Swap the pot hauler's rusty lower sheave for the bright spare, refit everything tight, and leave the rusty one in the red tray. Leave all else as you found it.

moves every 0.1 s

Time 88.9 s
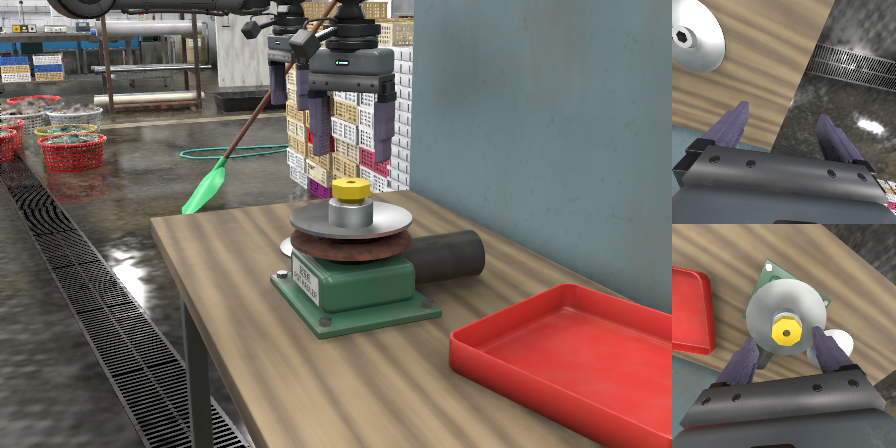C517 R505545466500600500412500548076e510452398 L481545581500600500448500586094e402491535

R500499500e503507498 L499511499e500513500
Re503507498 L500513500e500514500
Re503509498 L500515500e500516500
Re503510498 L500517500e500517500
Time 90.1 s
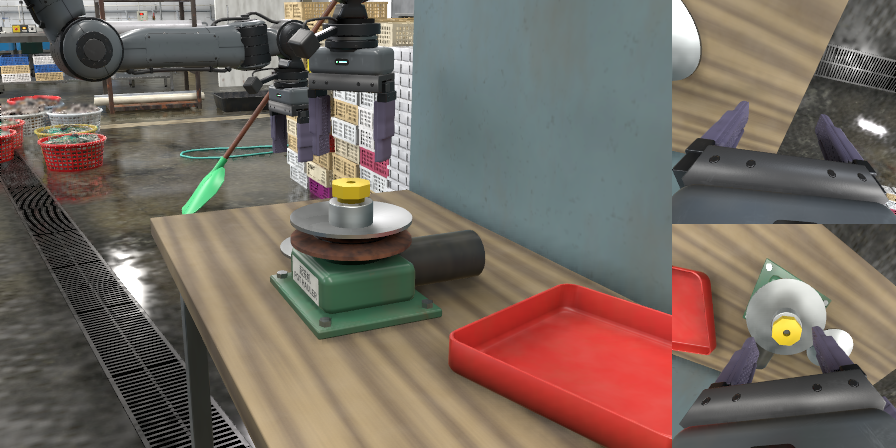C517 R505544466500600500412500548076e516461397 L480569581500600500448500586094e402515535

Re505501501 L500517500e501520500
R500500500e504501501 L500515500e500517500
Re503501500 L500512500e500513500
Re502500500 L500509500e500509500
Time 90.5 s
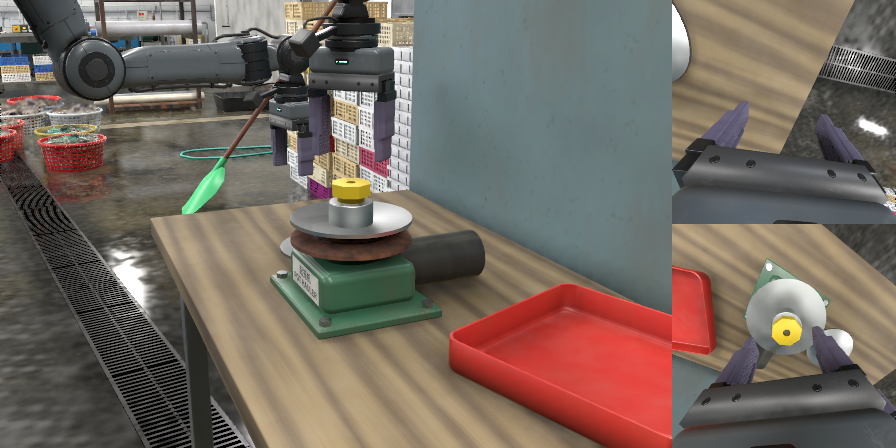C517 R505544466500600500412500548076e518461397 L480575581500600500448500586094e402522535

R500501500 L500507500e500507500
L500504500e500504500
L500502500
hold
hold
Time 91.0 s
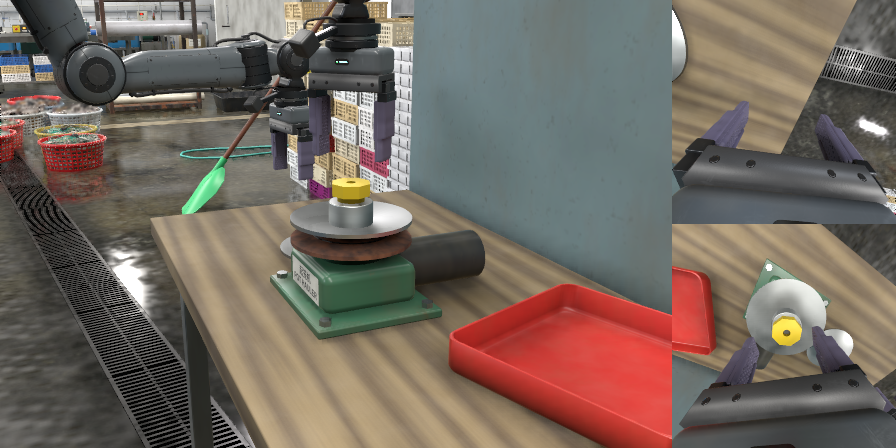C517 R505544466500600500412500548076e518462397 L480577581500600500448500586094e402524535

R500507501500507500494e501497503
R500512503500514500500e502495505
R500514504500517500500e502496507
R500516503500517500500e502497508
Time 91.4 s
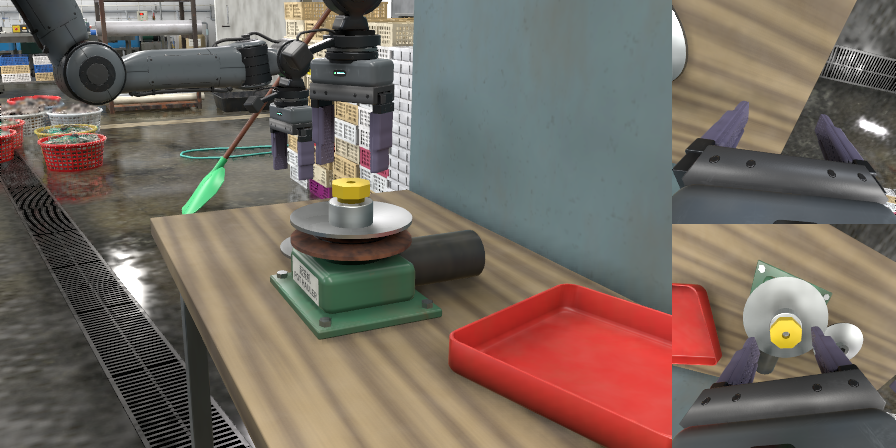C517 R505549467500600500422500562070e519460399 L481577581500600500448500586094e402524535

R500516502500512500500e502497507
R500515501500507500500e502496506
R500514501500504500500e501500503
R500512500e500503501
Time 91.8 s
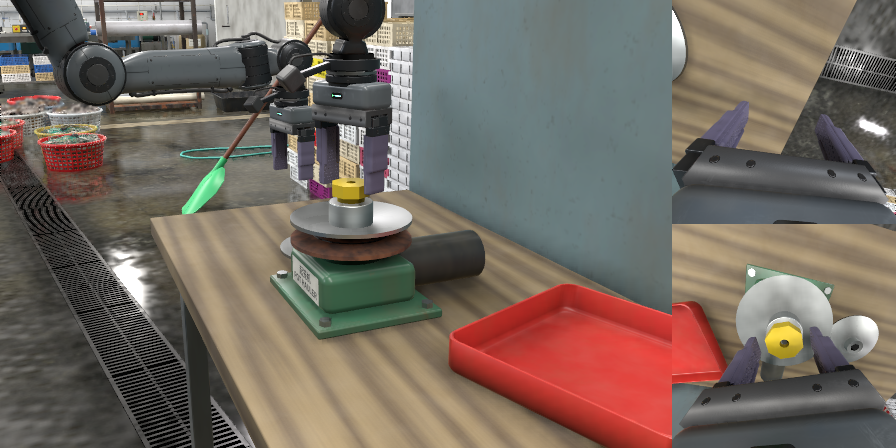C517 R505555468500600500431500572070e519459402 L481577581500600500448500586094e402524535

R499508499
hold
hold
hold
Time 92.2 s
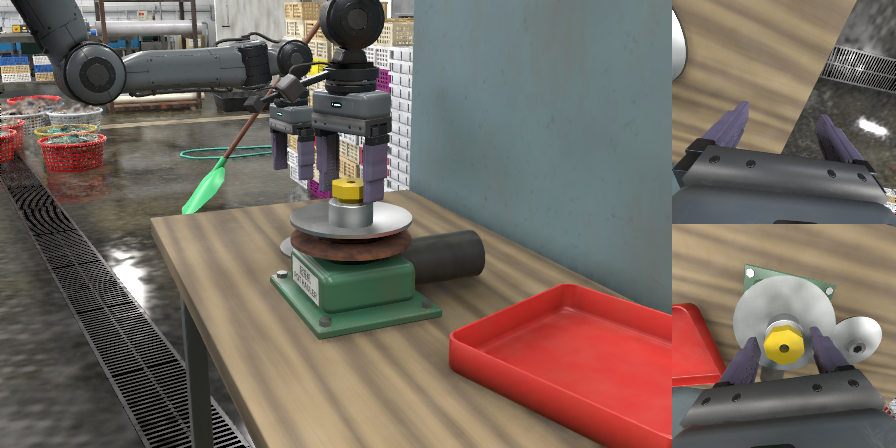C517 R505557468500600500431500572070e519460402 L481577581500600500448500586094e403524535

R500500500501500500467
hold
hold
hold
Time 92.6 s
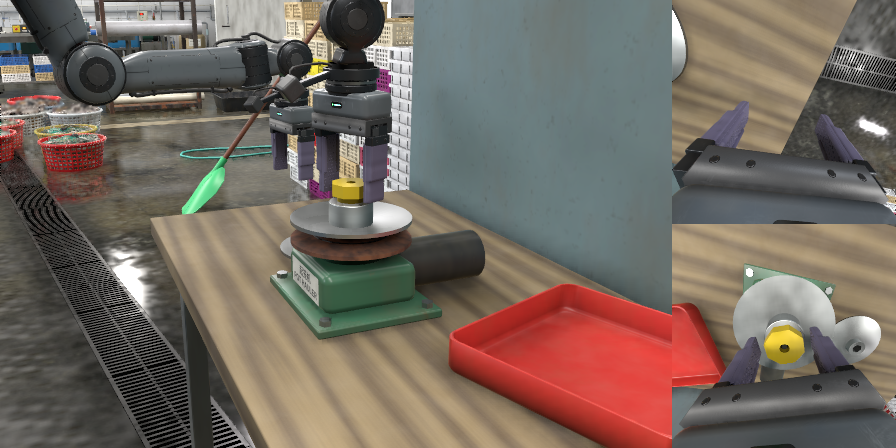C517 R505557468500600500431500572067e519460402 L480577581500600500448500586094e403524535

hold
hold
hold
hold
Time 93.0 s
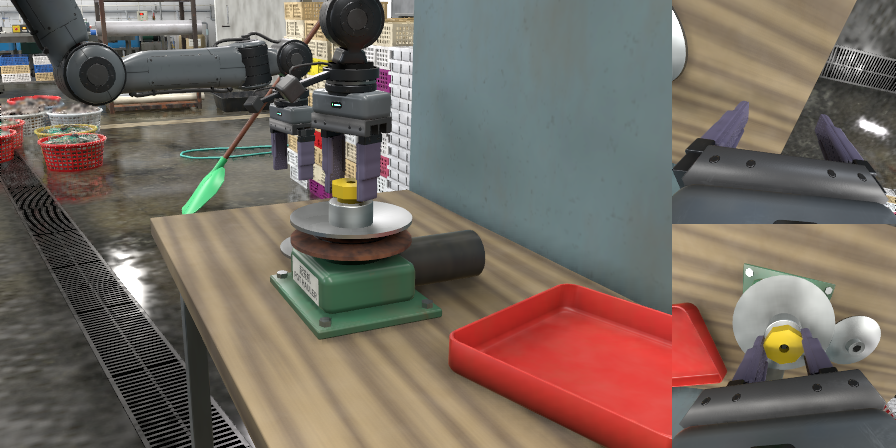C517 R505557468500600500431500572047e519460402 L480577581500600500448500586094e403524535

R500500500500491500500
R500500500500476500500
R500500500500461500500
R500500500500451500500e502491505
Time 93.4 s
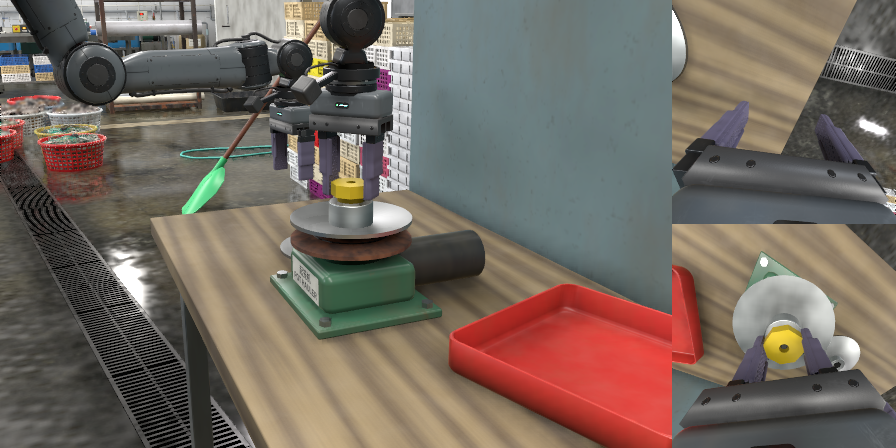C517 R505557468500600500407499538047e519459402 L481577581500600500448500586094e403524535

R500500500500447500500
R500500500500446499500
R499500500500446499500
R499500500500446499500e502490504
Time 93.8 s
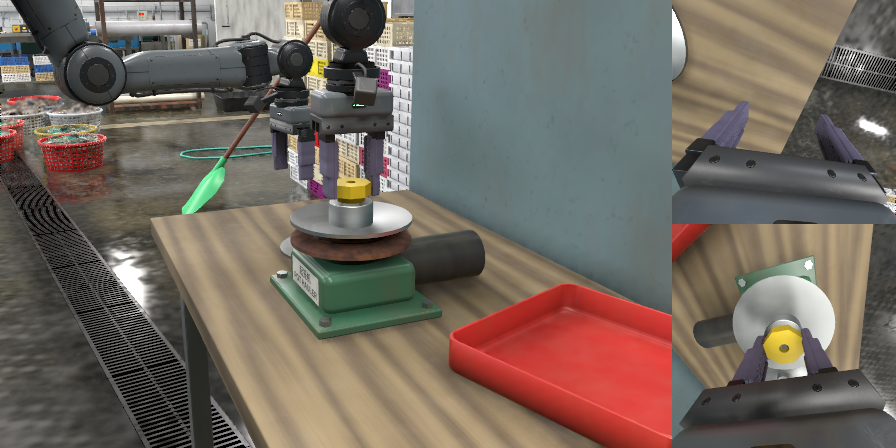C517 R505557468500600500409500458047e520456404 L481577581500600500448500586094e403524535

R499500500500446500500
R499500500500446500500
R499500500500446500500
R499500500500446500500e501490506
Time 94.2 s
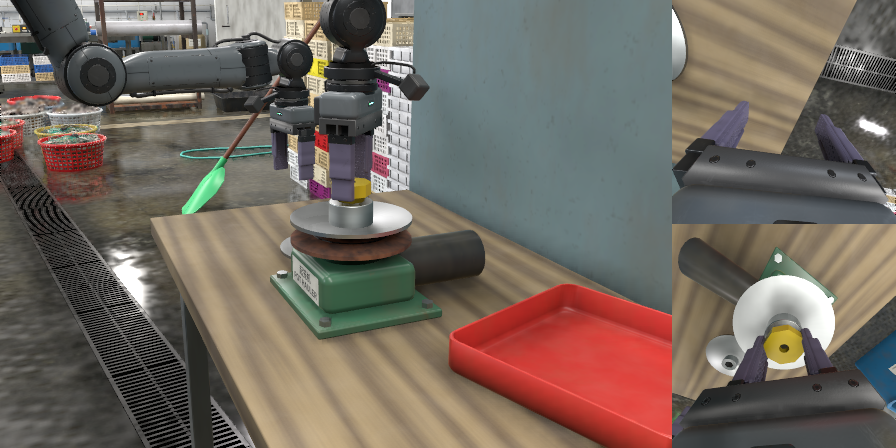C517 R505557468500600500469500405047e521452406 L481577581500600500448500586094e403524535

R498500500501446500500
R498500500501446500500
R498500499501446500500e501488504
R498500499501446500500
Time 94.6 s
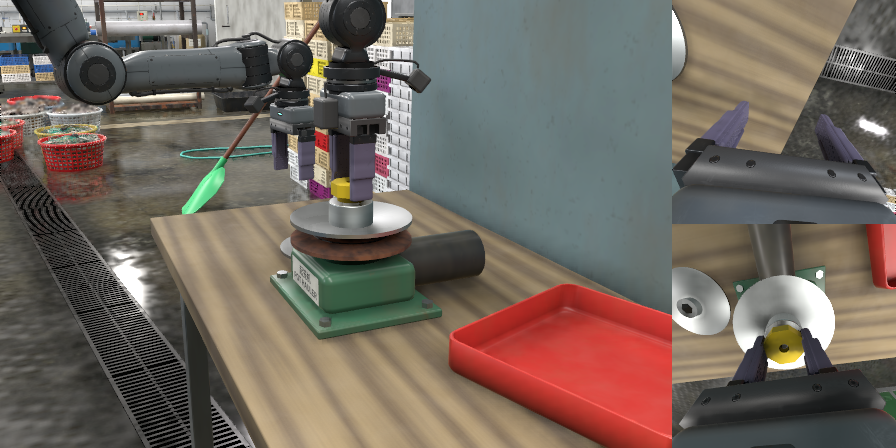C517 R505557468500600500549500413047e521447409 L481577581500600500448500586094e402524535

R498500499500446500500
R498500499500446500500e500499499 Le500499500
R499500499500446501500
R499500499500446501500
